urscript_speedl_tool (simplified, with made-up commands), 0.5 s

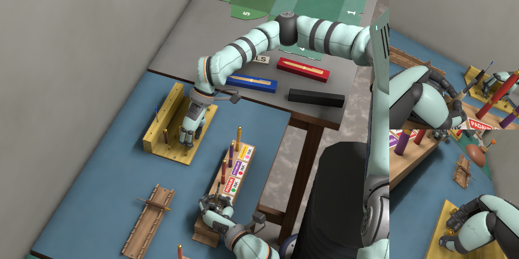R -7 1114 846, 0 100 1, -60 1 -80, 18, tips 13 24 105, 17 54 106, 4 54 106. L 49 1087 656, 7 23 97, 100 -2 -6, 0, tips 15 -30 90, 16 -48 91, 5 -37 54. Base. Camera 1999, 0 78 62, 100 0 0

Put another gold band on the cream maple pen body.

right: speedl(in_tool([0.000, 0.000, 0.000, 0.00, 0.00, 0.00]), a=5)
right: rq_move(255)
right: set_thumb([0.000, 0.019, 0.000])
right: set_index([0.000, -0.024, 0.000])
right: set_middle([0.000, -0.022, 0.000])
left: speedl(in_tool([0.000, 0.000, 0.000, 0.00, 0.00, 0.00]), a=5)
left: rq_move(255)
left: set_thumb([0.000, 0.000, 0.000])
left: set_index([0.000, 0.000, 0.000])
left: set_middle([0.000, 0.000, 0.000])
set_base([0.000, 0.000, 0.000])
